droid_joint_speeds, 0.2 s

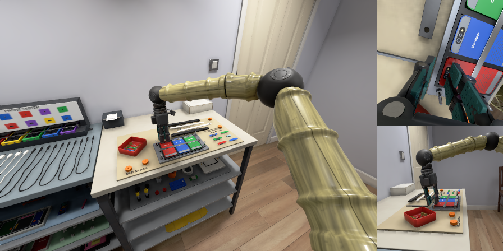R joints 117 11 66 82 -56 -82 -50, 763 98 45, -12 -4 -99, -93 -36 12, 29. Torso joints 400. Camera 141 -5 474, 87 -4 -50, -5 -100 0

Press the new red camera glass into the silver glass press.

[0.00, 0.00, 0.00, -0.01, 0.00, 0.00, -0.01, 0.74, 0.000]
